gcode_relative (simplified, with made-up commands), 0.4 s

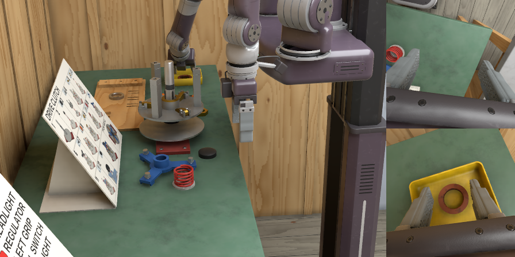R 291 -656 44, -13 -68 -72, -98 17 1, 59. L 230 328 250, 0 0 -100, 0 100 0, 94. Base. Camera 438 1624 856, -7 -90 -42, -100 9 -3

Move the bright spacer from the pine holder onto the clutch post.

T1 G91 G1 X55.8 Y31.9 Z42.3 A1.3 B-0.3 C9.4 S66.2
T2 G91 G1 X-0.4 Y0.3 Z0.0
